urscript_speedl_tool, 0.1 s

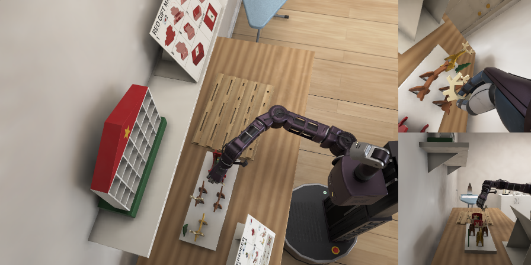R -42 1571 493, -22 97 14, -51 1 -86, 2, tips 12 34 104, 18 50 106, 2 48 105, -10 58 103, -23 59 92. Base. Camera 1794, -7 90 42, 100 8 0

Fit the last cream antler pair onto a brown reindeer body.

speedl(in_tool([0.049, 0.245, -0.006, -0.13, 0.02, -0.59]), a=5)
rq_move(254)
set_thumb([0.000, 0.000, 0.000])
set_index([0.000, 0.000, 0.000])
set_middle([0.000, 0.000, 0.000])
set_ring([0.000, 0.000, 0.000])
set_little([0.000, 0.000, 0.000])
set_base([0.000, 0.000, 0.00])
